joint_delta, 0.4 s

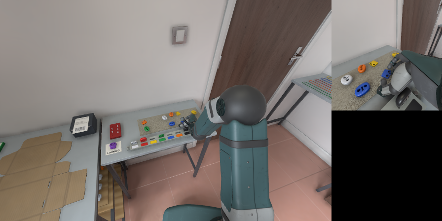R joints -11 34 125 -35 60, 617 147 22, 39 61 -69, 84 -54 0, 24, tips 16 19 106, 17 74 108, 6 43 74. Torso joints 507. Base. Head 7 44. Camera 22 183 683, 71 9 -69, 12 -99 0

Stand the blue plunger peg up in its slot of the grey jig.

R507539464496499499t500500500i500501500m500500499
